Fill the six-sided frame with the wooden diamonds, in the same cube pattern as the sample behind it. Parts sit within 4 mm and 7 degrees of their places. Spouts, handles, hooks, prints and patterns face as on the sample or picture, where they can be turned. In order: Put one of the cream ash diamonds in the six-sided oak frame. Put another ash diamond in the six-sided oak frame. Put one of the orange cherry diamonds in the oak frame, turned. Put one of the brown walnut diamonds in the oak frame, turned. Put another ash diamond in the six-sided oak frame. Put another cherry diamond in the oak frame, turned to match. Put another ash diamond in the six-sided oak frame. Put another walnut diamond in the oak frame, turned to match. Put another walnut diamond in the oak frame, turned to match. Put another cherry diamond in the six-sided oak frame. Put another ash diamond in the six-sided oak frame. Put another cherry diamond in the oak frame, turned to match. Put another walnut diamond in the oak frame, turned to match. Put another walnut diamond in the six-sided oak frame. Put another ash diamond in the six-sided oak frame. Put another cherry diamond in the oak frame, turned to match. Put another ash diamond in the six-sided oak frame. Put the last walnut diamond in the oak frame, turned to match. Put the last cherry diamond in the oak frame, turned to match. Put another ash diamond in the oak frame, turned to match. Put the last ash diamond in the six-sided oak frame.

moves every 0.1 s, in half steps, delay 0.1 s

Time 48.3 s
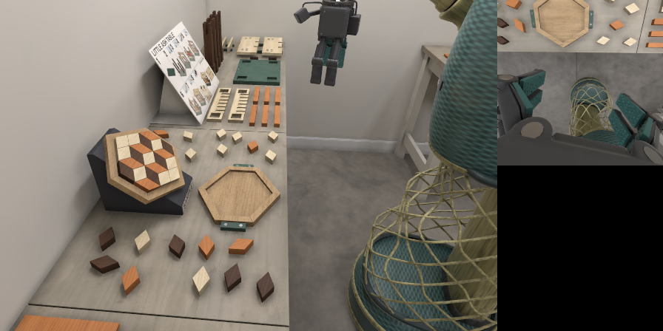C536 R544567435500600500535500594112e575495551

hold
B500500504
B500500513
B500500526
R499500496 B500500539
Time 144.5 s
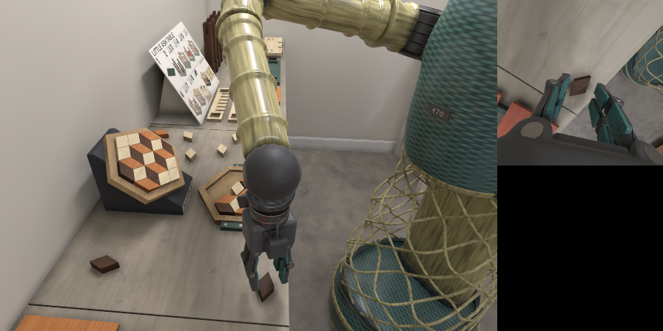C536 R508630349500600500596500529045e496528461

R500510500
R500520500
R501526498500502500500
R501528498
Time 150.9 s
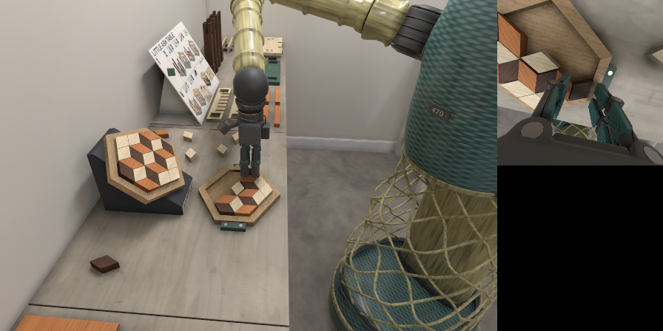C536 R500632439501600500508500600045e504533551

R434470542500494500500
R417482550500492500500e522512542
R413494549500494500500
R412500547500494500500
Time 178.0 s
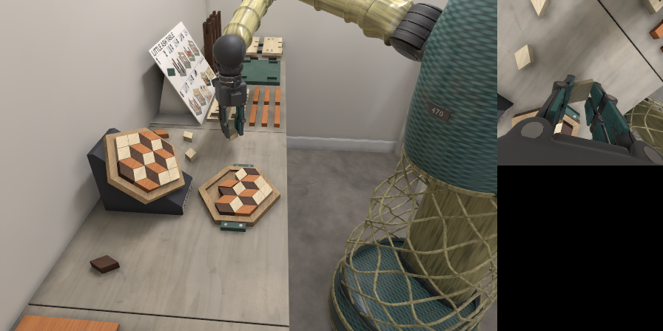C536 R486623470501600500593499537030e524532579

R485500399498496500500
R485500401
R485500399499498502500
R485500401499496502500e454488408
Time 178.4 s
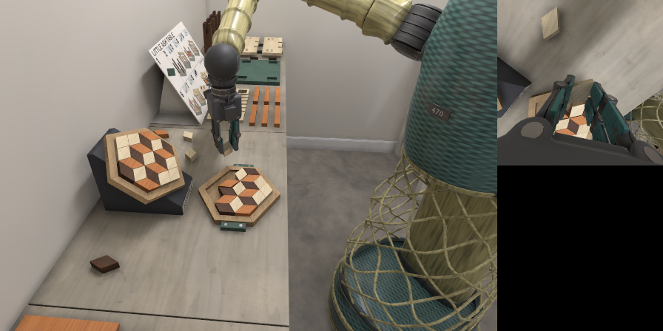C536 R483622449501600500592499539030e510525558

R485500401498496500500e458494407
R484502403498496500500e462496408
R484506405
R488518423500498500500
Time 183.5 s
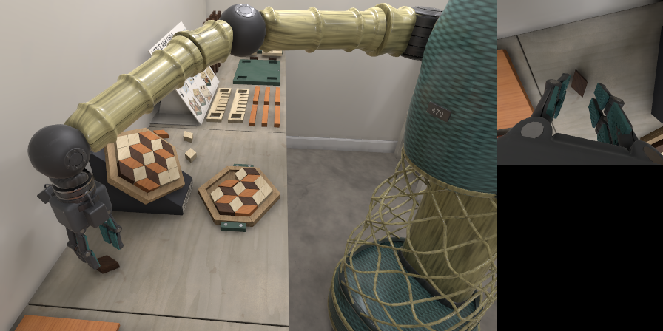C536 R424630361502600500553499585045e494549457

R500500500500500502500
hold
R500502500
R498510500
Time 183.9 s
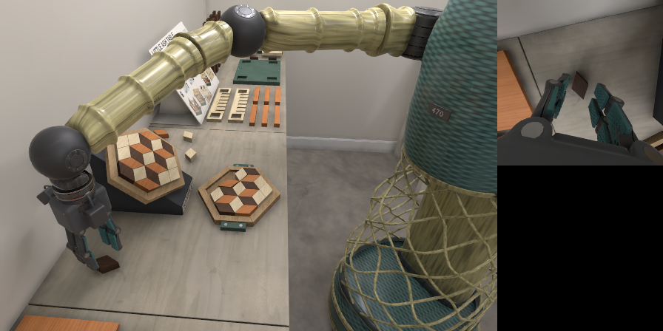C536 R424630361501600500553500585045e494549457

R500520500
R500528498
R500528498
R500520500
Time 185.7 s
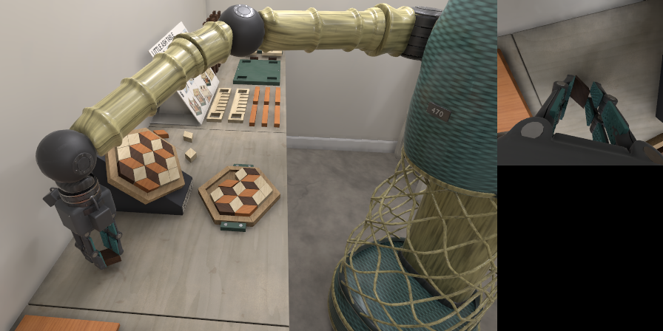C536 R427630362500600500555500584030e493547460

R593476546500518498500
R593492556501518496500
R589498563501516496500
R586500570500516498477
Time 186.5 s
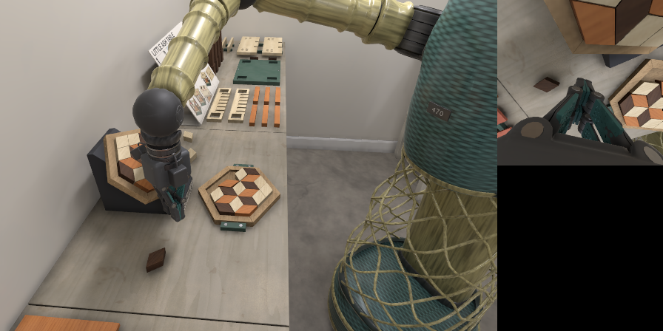C536 R459623383499600499571501570000e491529494

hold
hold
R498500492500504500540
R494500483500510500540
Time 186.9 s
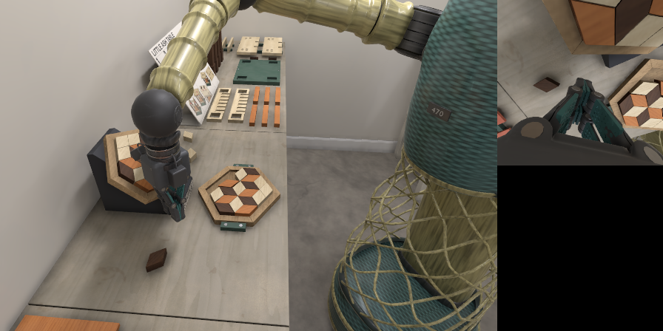C536 R459624383500600500571500570000e491530493

R491500478500520500540
R488500474500528500533
R489502470500530500500
R489504470500532500500
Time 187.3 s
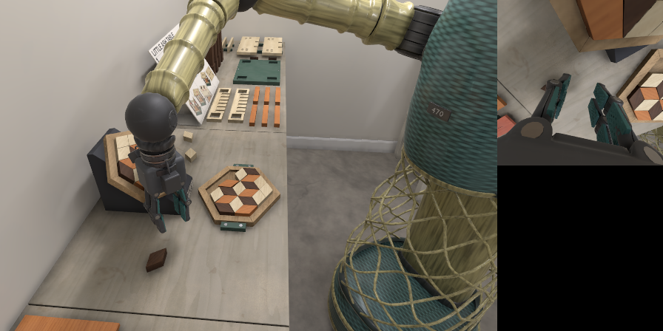C536 R457624378501600500582500557045e491530486

R489506470500534500500
R489506470500534502500
R487506472500532502500
R489508472500532500500
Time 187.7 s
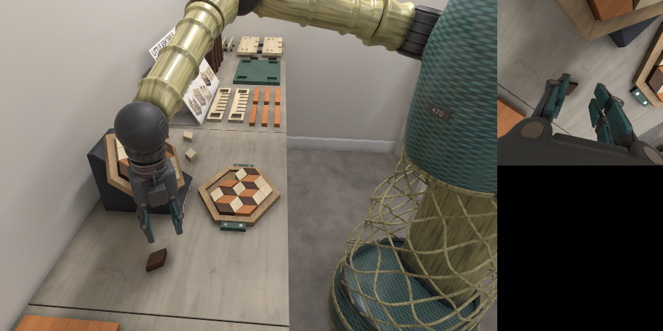C536 R454625372501600500593500538045e492531481

R490512474500532500500
R490514474500532500500
R491514479500528500500
R495514487498522500500
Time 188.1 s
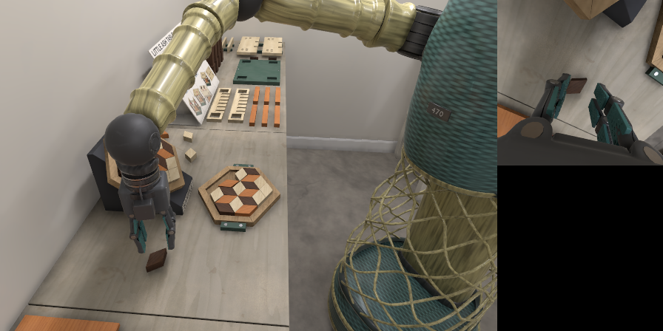C536 R452628366501600500599499514045e492533473

R499512494499516502500
R500506498500510502500
R500502498
hold
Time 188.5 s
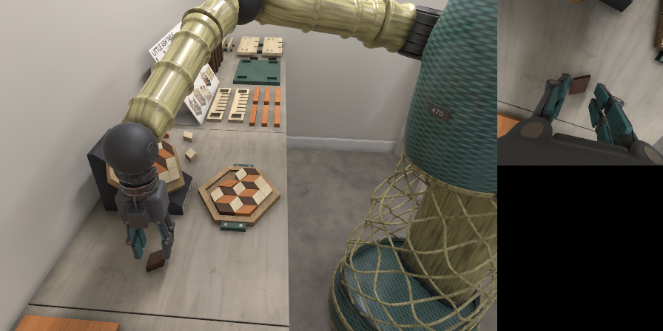C536 R451630364500600500600500501045e493534471

hold
hold
R500510500500502500500
R500520500
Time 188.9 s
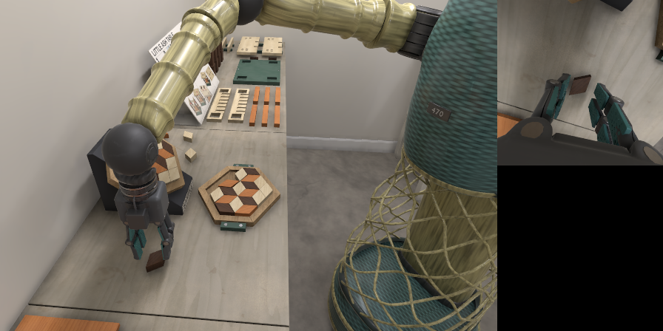C536 R451630364500600500600500501045e493534470

R500530502500502498500
R500530502500504500500
R500522502500502500500
R500510500
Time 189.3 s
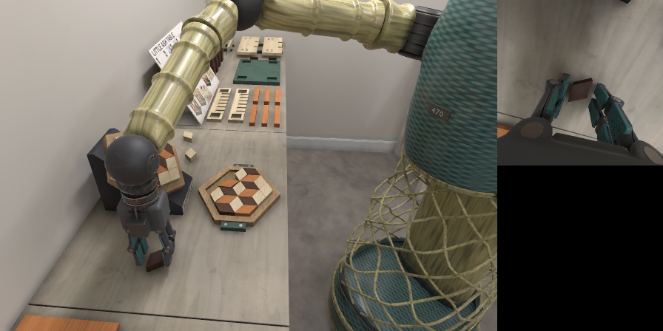C536 R451637365501600500600499499045e492537470

hold
hold
R502500500500500500484
hold
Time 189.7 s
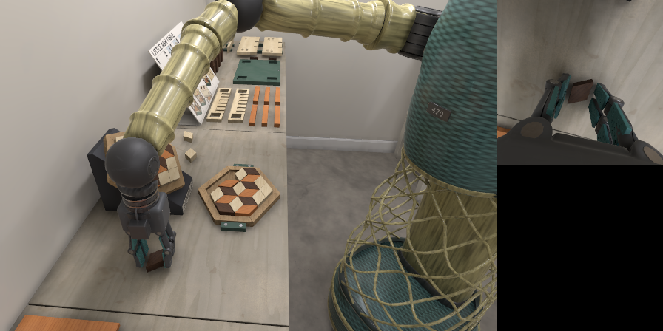C536 R451637365501600500600499499040e492538470

hold
hold
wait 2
R502484501500500500490
R505466505500496500490
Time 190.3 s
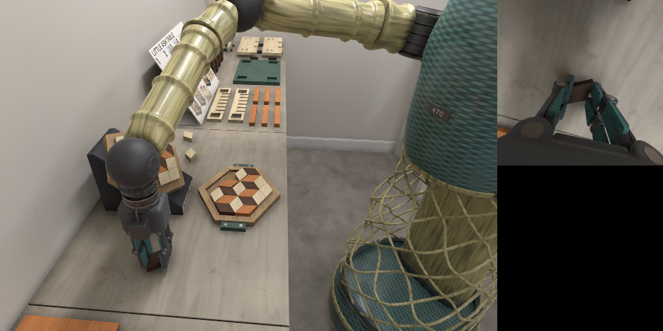C536 R451637365501600500600499499030e492538470

R514452517500482500490
R521448530500470500500
R528456543500466500500
R534466550500464500500
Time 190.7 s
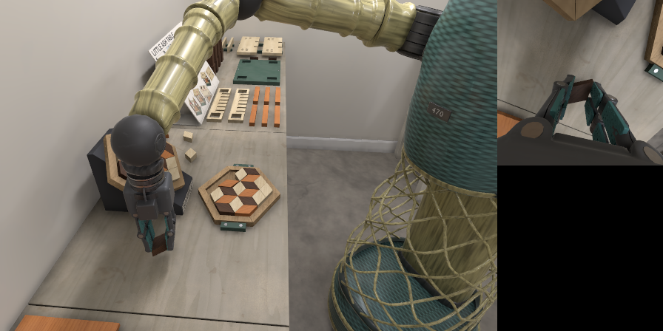C536 R455626371500600500598500517030e492530479

R537480555500464498500
R536490557500464498500
R536498559502462500500
R536500559502464500500
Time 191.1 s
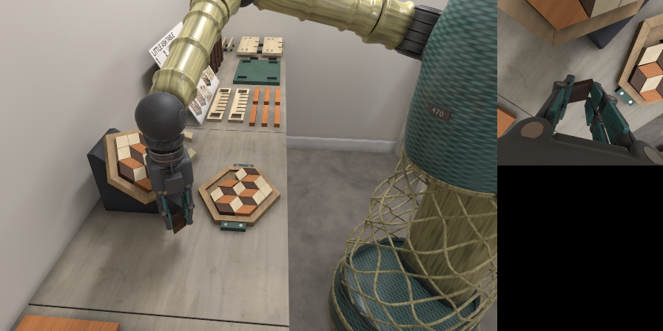C536 R462624382500600499591500541030e492527490

R535500562502464500500
R535500564500464498500
R533500564500464498500
R531500563501464498500
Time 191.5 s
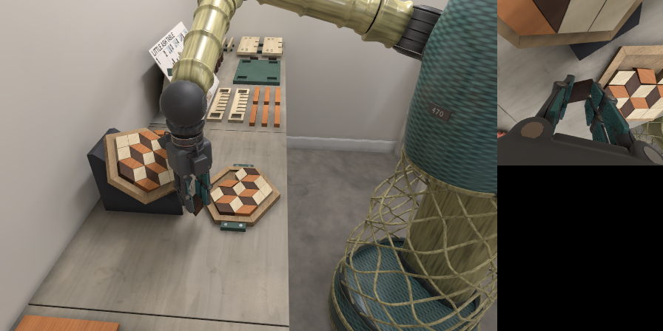C536 R470624397500600499575501566030e493526509

R531500561502464500500
R531500563502464500500
R530500565500464500500
R528500565500464500500
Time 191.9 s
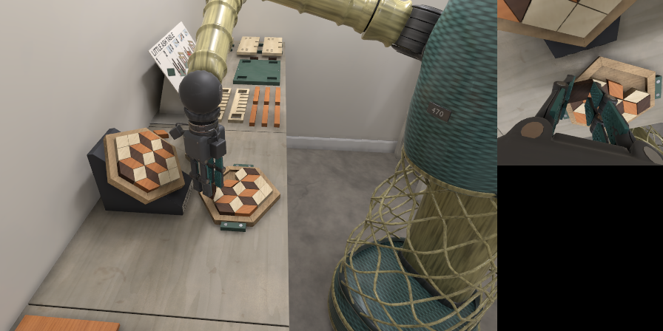C536 R476624409500600500557500582030e495525519

R528500565502464500500
R527500563502464500500
R527504562501464498500
R525510562501464498500
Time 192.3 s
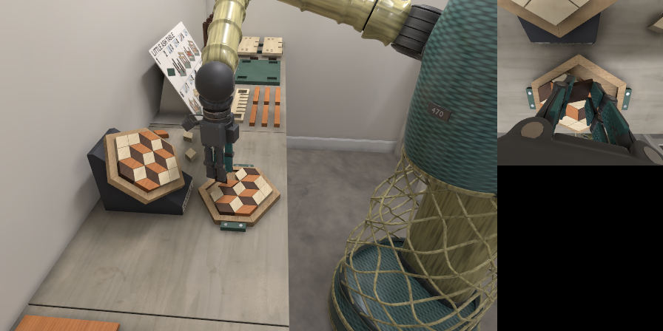C536 R481624423500600500532500595030e499526534

R518518551500470500500
R514522536500476500500
R508520519502482500500
R504516507502490500500
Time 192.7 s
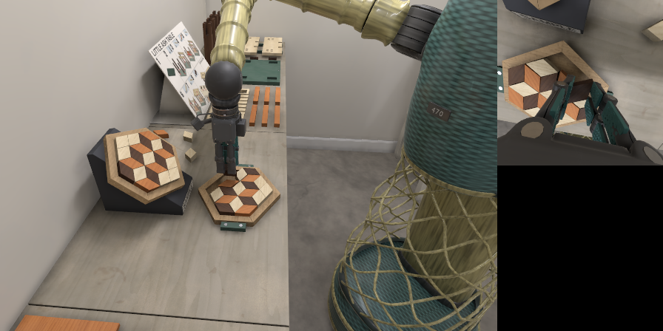C536 R485628434501600500511500599030e502529545

R502508501500496500500
R500502500
hold
hold
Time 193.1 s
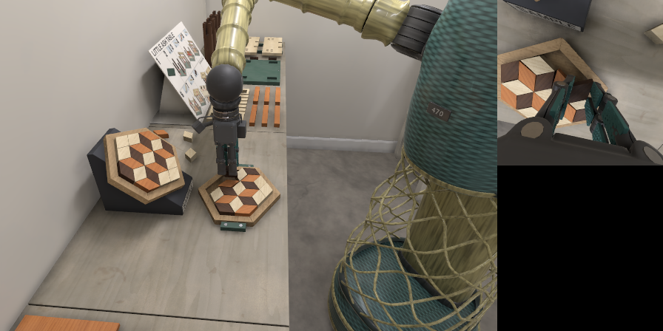C536 R485629434500600500508500600030e502530546

hold
hold
R501500498
hold
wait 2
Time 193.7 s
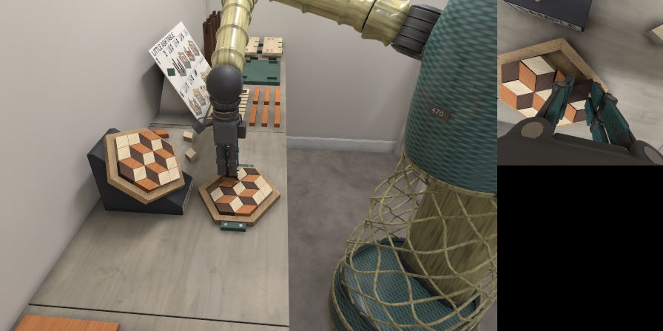C536 R485630434501600500508500600030e502530545

R502506500
R501512498
R504512493
R509508488
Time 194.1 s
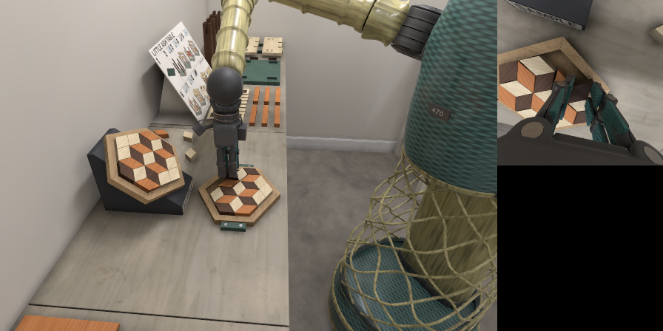C536 R486632433501600500508500600030e502531544

R510504489
R507504494
R501506498
R500506498500500500515
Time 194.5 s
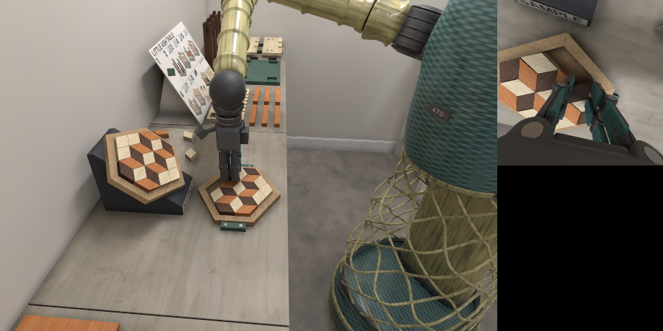C536 R487633432500600500508500600030e501531543

R500504498
hold
hold
hold
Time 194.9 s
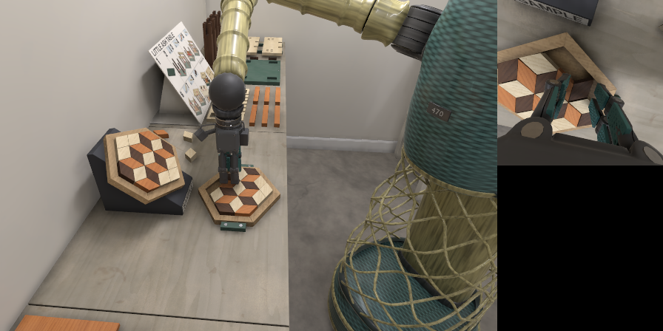C536 R487634432501600500508500600045e501531543

hold
R497484505500502500500
R489468513500508500500
R467462536500516500500e519496539
R446466558500522500500e525506556
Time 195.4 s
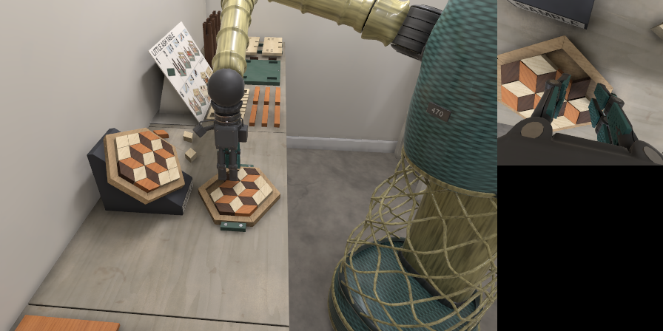C536 R486630433500600500511500599045e502530544

R431480574500524500500
R426494577500526500500
R427500575500526500500
R428500577502526501500
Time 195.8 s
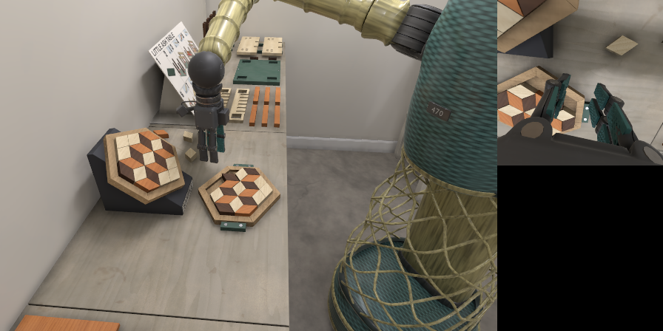C536 R469626449501600499530501595045e509532559

R426500579502526501500
R426498577500526500500
R426498577500526500500
R428500577502526501500
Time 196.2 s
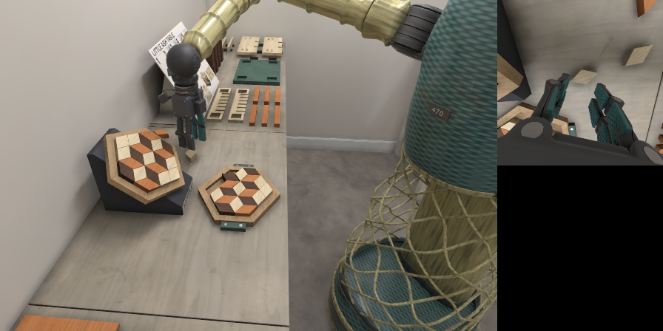C536 R453626466501600499549500587045e513534566

R428500577502526501500e510514518
R427498575500526502500
R427500575500526502500
R429502574502524501500
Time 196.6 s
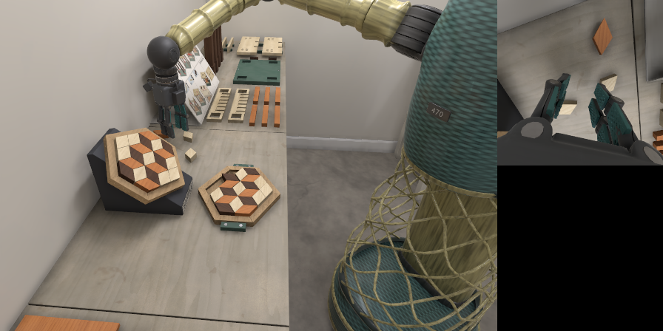C536 R439626481501600499563500578045e514536569

R441508563502522501500
R454514548500518502500
R470518532500512502500
R487516513500506500500
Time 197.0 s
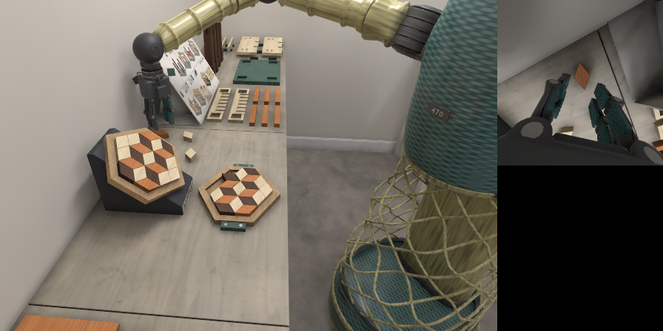C536 R425628494501600499575500566045e514538569

R497510503
hold
R501498498502500501500
hold
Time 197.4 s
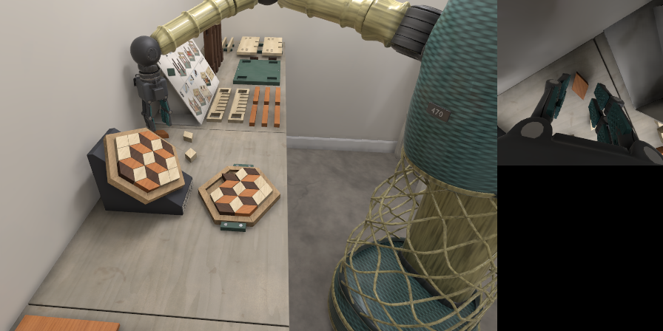C536 R423630496501600499577500564045e513539569

hold
R502510500
R502520500
R501528498500502500500
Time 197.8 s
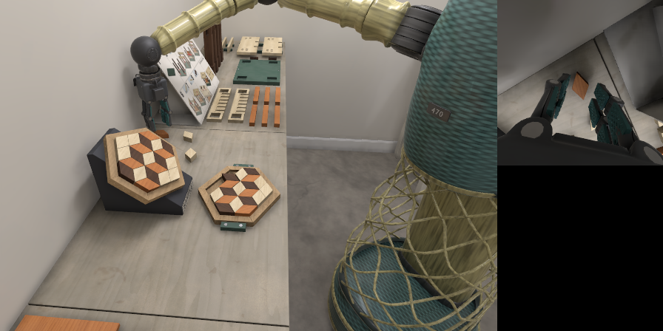C536 R423632496501600500577500564045e513539568

R501526498
R502520500
R502512500
hold
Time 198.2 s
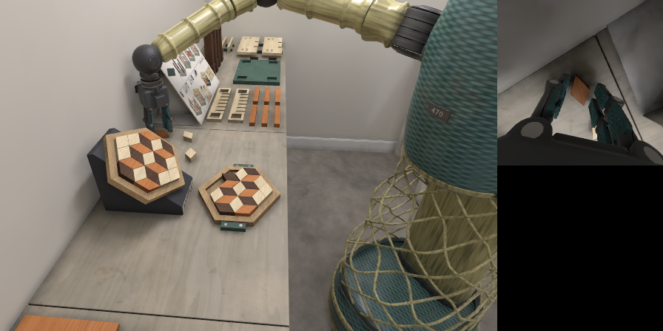C536 R423637496501600500577499563045e512541568

hold
R501498498500500500484
hold
hold
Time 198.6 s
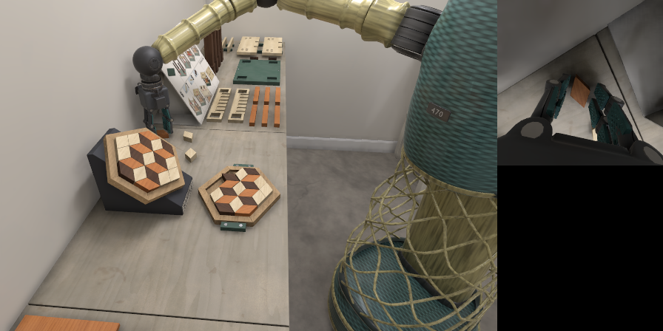C536 R423637496501600500577500563042e512541567

R500498500
hold
hold
hold
R503482497500498500490
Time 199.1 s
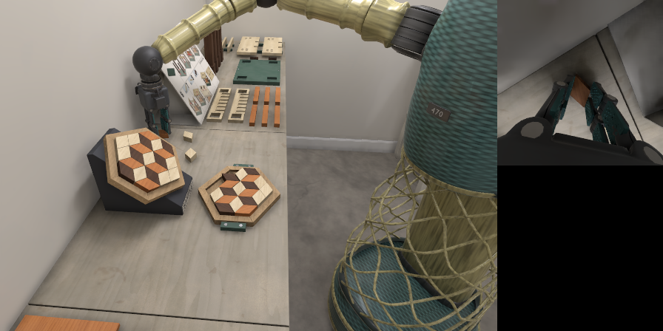C536 R423637496501600500577500563030e512541567

R508462492500496500490
R527442475500488500490
R546434458500480500500
R562446442500474500500
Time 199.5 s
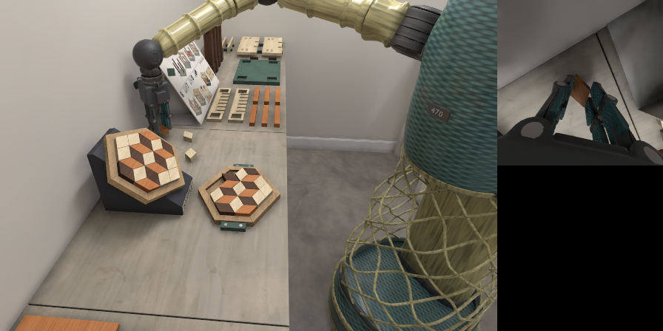C536 R426630494501600500574500567030e514538569

R573470434500474500500
R578488428500474498500e503498503
R580496428500472498500
R582500428500472498500
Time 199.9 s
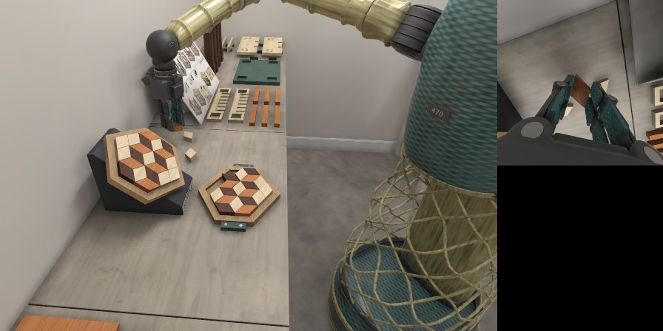C536 R441622481500600500560500580030e516535571

R581500426500474498500
R581500426500474498500
R581500426500474500500
R580500428498474500500
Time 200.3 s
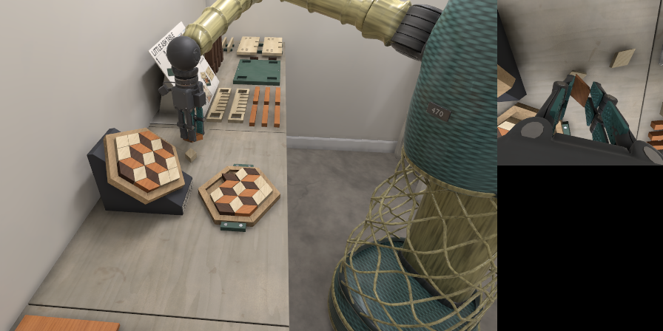C536 R461623463500600501540500592030e513532566

R580500428498472499500
R580500428500472498500
R578506428500474498500e476492458
R564518442500478498500e476502460
